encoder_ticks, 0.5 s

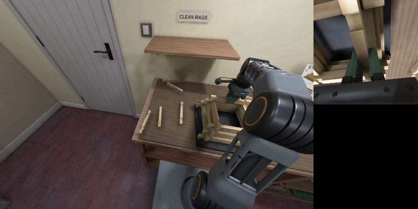R joints 17 17 88 0 76 73, 498 -135 988, 0 0 -100, 100 0 0, 15. Torso joints 372. Base. Camera 18 182 1398, 66 13 -74, 20 -98 0
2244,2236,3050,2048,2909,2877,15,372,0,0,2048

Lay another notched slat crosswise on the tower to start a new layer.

2244,2240,3066,2048,2888,2877,1,372,0,0,2048
